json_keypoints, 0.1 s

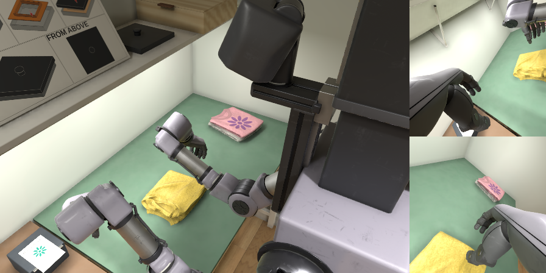R 548 -311 117, 0 14 -99, 0 -99 -14, 48, tips 15 15 124, 23 78 125, 5 79 125, -14 79 122, -35 80 109. L 550 136 233, 14 -10 -99, -80 57 -17, 56, tips 15 -11 124, 24 -82 126, 5 -83 125, -14 -83 122, -36 -83 110. Base. Camera 25 454 938, 40 -68 -61, -86 -51 1
{"right": {"points": [546.9, -328.1, 235.4, 547.4, -277.4, 121.4, 547.6, -344.8, 111.7], "thumb": [15.0, 15.4, 124.5], "index": [23.3, 78.3, 125.4], "middle": [5.0, 78.7, 125.3], "ring": [-13.6, 78.6, 121.6], "little": [-34.9, 79.6, 109.2]}, "left": {"points": [533.1, 147.2, 350.9, 519.3, 157.3, 226.2, 580.7, 113.7, 239.2], "thumb": [14.7, -11.0, 124.5], "index": [23.7, -82.2, 125.6], "middle": [5.0, -82.6, 125.3], "ring": [-14.0, -82.6, 121.6], "little": [-35.5, -82.7, 109.7]}, "base": [0.0, 0.0, 0.000]}

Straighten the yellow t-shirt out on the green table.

{"right": {"points": [546.9, -328.1, 232.3, 547.4, -277.6, 118.4, 547.6, -344.6, 108.8], "thumb": [14.9, 15.7, 124.5], "index": [23.6, 78.9, 125.4], "middle": [5.0, 79.1, 125.2], "ring": [-13.8, 79.1, 121.6], "little": [-35.3, 79.3, 109.2]}, "left": {"points": [533.1, 147.2, 350.9, 519.3, 157.4, 226.2, 580.6, 113.8, 239.2], "thumb": [14.6, -11.1, 124.5], "index": [23.8, -82.5, 125.6], "middle": [5.0, -82.4, 125.3], "ring": [-14.1, -82.9, 121.6], "little": [-35.7, -82.6, 109.7]}, "base": [0.0, 0.1, 0.000]}
